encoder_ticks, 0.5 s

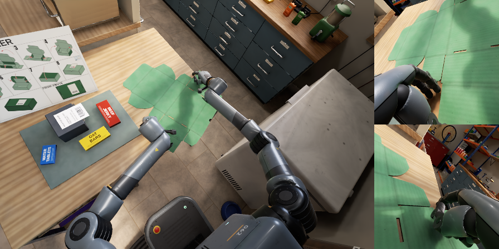R joints 32 48 -32 59 28 -34 41, 723 -490 796, 22 -6 -97, 93 -30 22, 0, tips 35 78 94, 29 109 121, 6 40 65, -13 37 59. L joints 59 20 -68 85 42 -69 50, 578 -93 822, -16 7 -98, -88 43 18, 59, tips 17 -9 124, 27 -84 124, 6 -84 124, -16 -85 121. Torso joints 625. Base. Camera 310 90 1645, 23 -38 -89, -57 -80 20
2414,2592,1686,2724,2369,1661,2516,0,35,78,94,29,109,121,6,40,65,-13,37,59,2714,2281,1270,3017,2521,1257,2618,59,17,-9,124,27,-84,124,6,-84,124,-16,-85,121,625,0,0,2048

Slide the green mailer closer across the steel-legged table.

2321,2643,1724,2831,2357,1654,2542,0,35,78,94,29,110,121,6,40,65,-13,37,60,2712,2280,1267,3018,2517,1258,2621,62,17,-9,124,27,-87,125,6,-87,125,-16,-85,121,625,0,0,2049
